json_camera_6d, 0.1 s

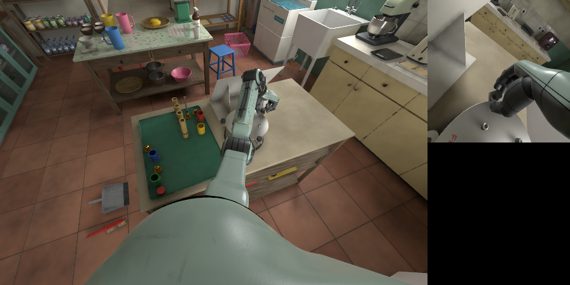R 277 -185 906, 0 59 81, 95 -24 17, 34, tips 19 29 148, 31 83 150, 8 82 150, -13 49 78. Base. Head -9 54. Camera 1544, 0 -59 -81
{"arm": {"position": [0.277, -0.185, 0.906], "rotation": [-0.298, -0.773, 0.560, 0.955, -0.241, 0.175], "gripper": 0.034, "thumb": [0.019, 0.029, 0.148], "index": [0.031, 0.083, 0.150], "middle": [0.008, 0.082, 0.150], "ring": [-0.013, 0.049, 0.078]}, "base": [0.000, 0.000, 0.000], "head": [-0.164, 0.942]}

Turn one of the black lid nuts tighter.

{"arm": {"position": [0.277, -0.187, 0.904], "rotation": [-0.298, -0.773, 0.560, 0.954, -0.242, 0.175], "gripper": 0.034, "thumb": [0.019, 0.029, 0.148], "index": [0.030, 0.082, 0.150], "middle": [0.008, 0.083, 0.150], "ring": [-0.013, 0.049, 0.079]}, "base": [0.000, 0.000, 0.000], "head": [-0.162, 0.942]}
